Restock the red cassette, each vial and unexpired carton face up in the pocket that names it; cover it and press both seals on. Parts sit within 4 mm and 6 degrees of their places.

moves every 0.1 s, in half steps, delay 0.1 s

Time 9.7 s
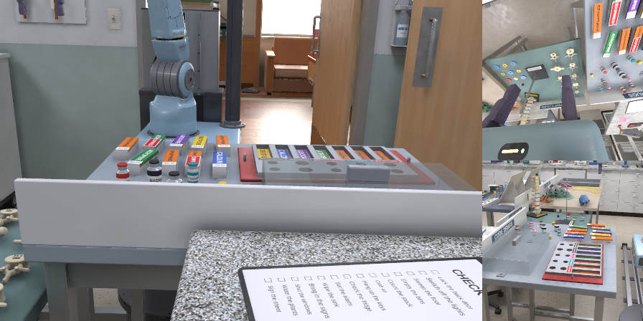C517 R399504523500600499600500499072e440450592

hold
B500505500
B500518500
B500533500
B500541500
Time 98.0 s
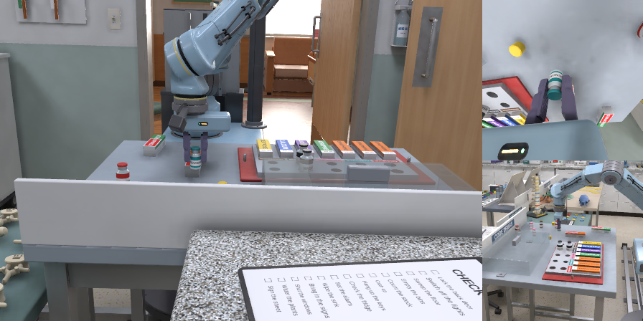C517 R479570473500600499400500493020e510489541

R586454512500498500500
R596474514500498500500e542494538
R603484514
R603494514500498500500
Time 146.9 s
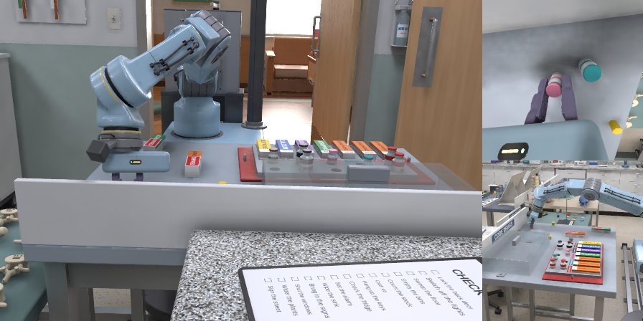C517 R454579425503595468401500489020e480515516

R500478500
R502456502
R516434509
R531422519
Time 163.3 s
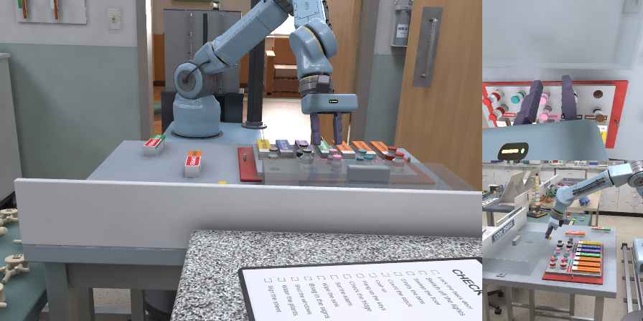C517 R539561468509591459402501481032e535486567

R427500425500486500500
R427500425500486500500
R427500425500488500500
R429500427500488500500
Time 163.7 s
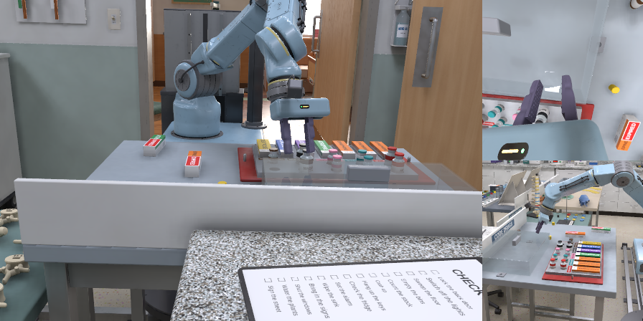C517 R523560451512591460404500471032e524489551

R429500427500488500500
R427502427500488500500
R427504425500486498500
R429506427500486498500
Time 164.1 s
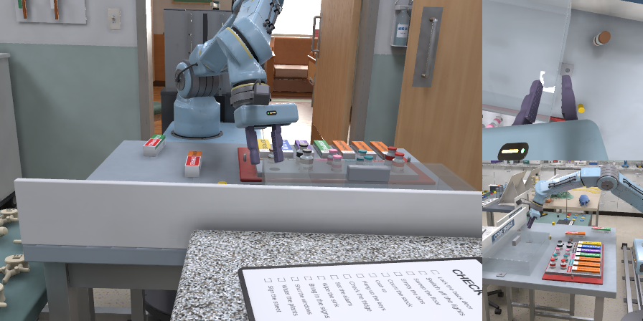C517 R508561435516591461407500462032e511496536

R433514431500488500500
R439522435500490500500
R454530454500494500500
R473530475498496500500
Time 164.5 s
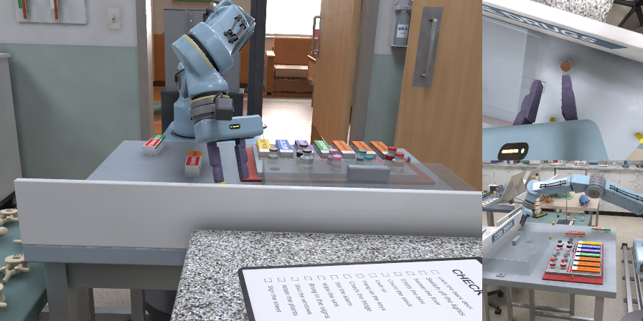C517 R494564421519591463411500455032e494509521

R492518490
hold
R500500500500500500500
hold
R502502498
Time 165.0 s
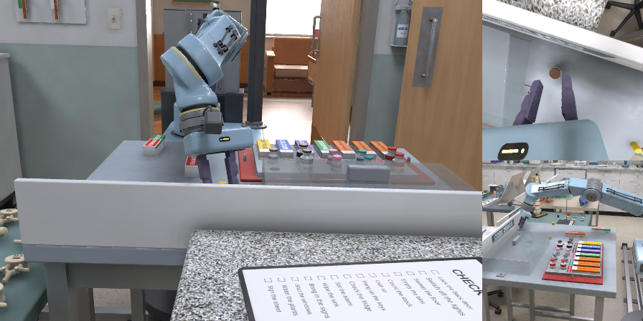C517 R492567419520591463412500453032e490514518

R504508494
R506516490
R506524490
R504528492
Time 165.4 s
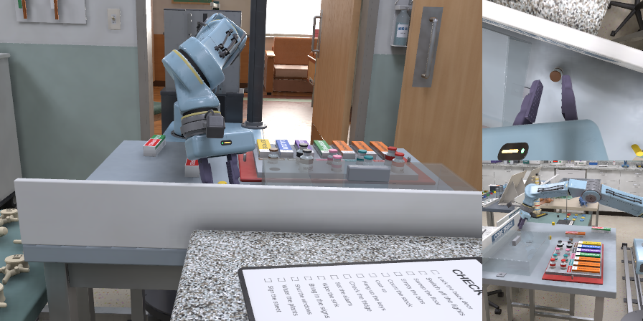C517 R493569417519591463412500453032e489517517

R504530496
R502528500
R502524502
R500522500
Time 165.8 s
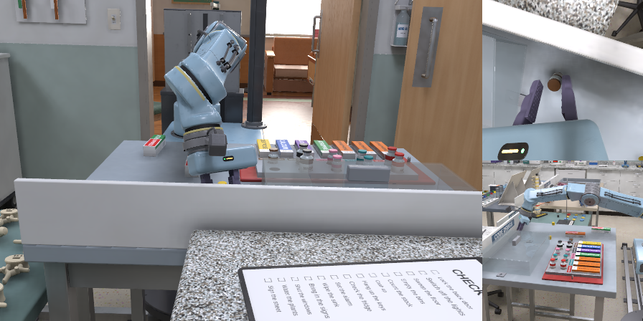C517 R493575416519591463411500454032e490521516

R500514500
hold
hold
hold
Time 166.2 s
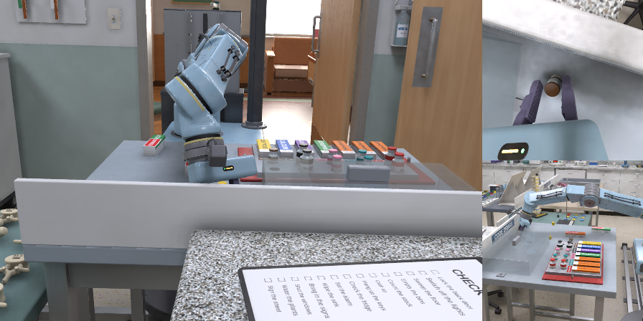C517 R493578417520591463411500454032e490522516

R500500500500500500486
hold
hold
hold
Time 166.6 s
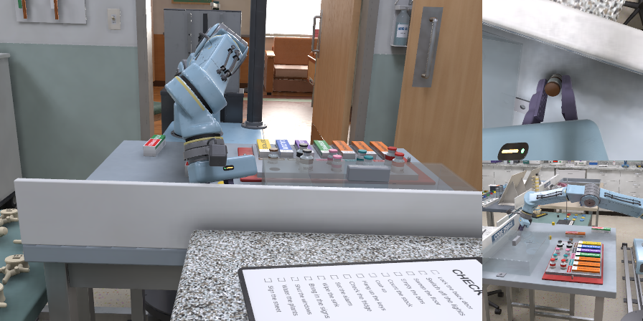C517 R493578417520591463411500454020e490522516

R500496500
R500478500
R502454504
R507430518
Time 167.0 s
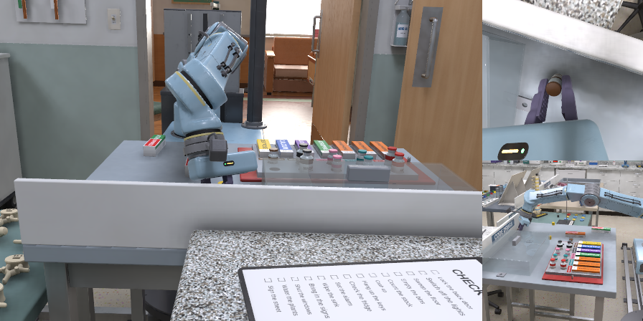C517 R493575417520591463412500453020e490521516

R515420535
R524428555500502500500
R527448571500504500500
R534466585500504500500
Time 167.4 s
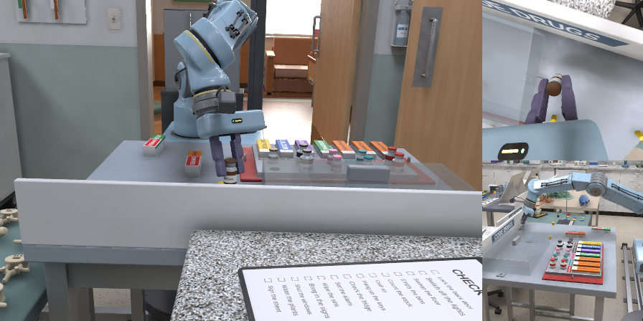C517 R497560426519591463411500454020e495506523

R536478596502504500500
R538490600502504502500
R540496602500506500500
R540500602500506500500
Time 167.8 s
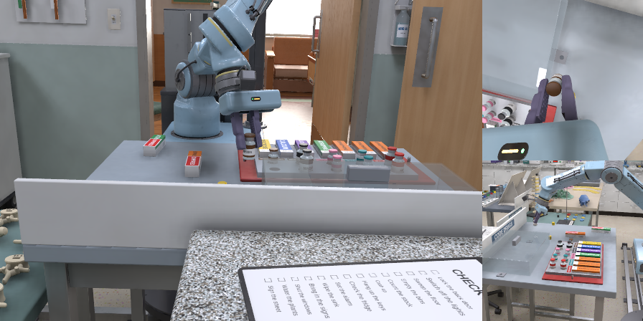C517 R505556447518591462410500457020e507488540

R538504602502504500500
R538512602502504500500e533458577
R538520598500504500500
R536536590500504502500
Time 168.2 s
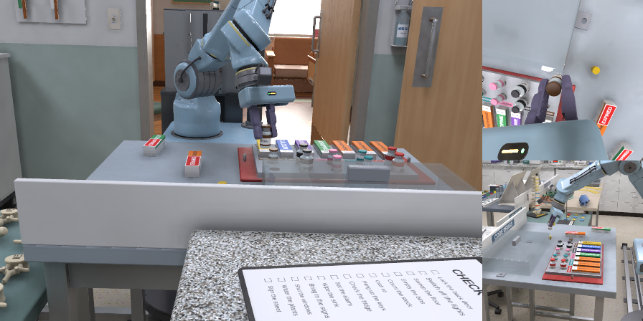C517 R513558469517591462408501460020e515476558

R527552573502504502500
R518558549
R509552524
R502536508
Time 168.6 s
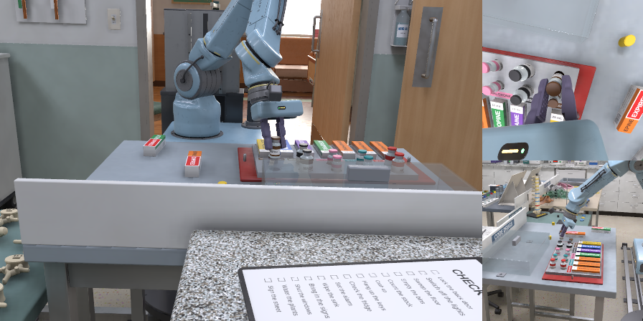C517 R519569483516591462407500462020e519473567

hold
hold
hold
hold
R502502500
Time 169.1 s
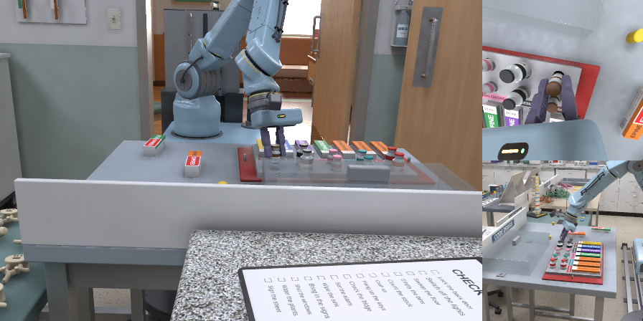C517 R519572483516591462407500462020e519474565

R502504498498500498500
R500508498
R498510500
R500512500
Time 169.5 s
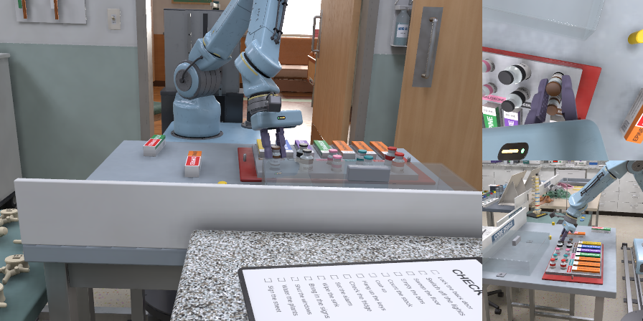C517 R519573483516591461407501462020e518474565

R500510500
R500510500
R500510500
R500512500
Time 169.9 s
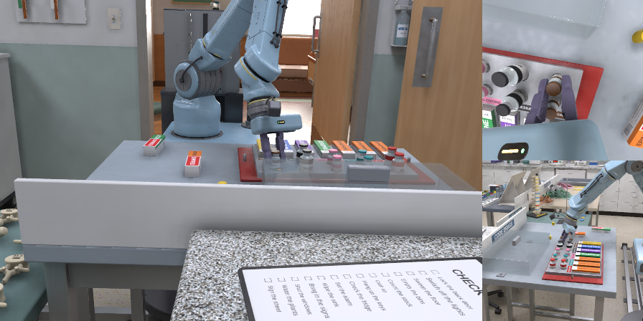C517 R519575483516591461407501462020e518475563

R500512500
hold
R500502500
R500500500
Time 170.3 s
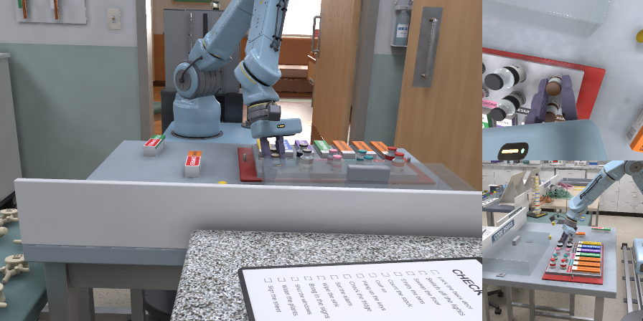C517 R519577483517591461407501462020e518476562

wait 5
R500500500500500500507
hold
hold
hold
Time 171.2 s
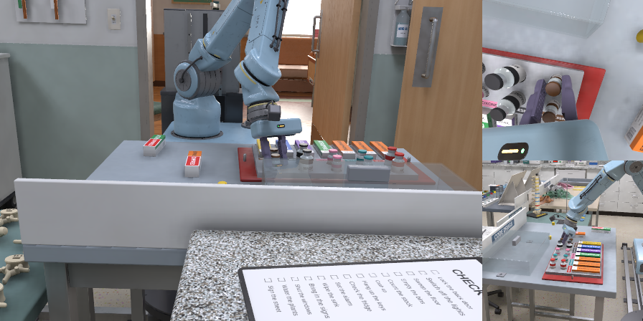C517 R519577483516591461407501462027e518476562

hold
R498498498
R496488498
R498468500
R504446496500502500500
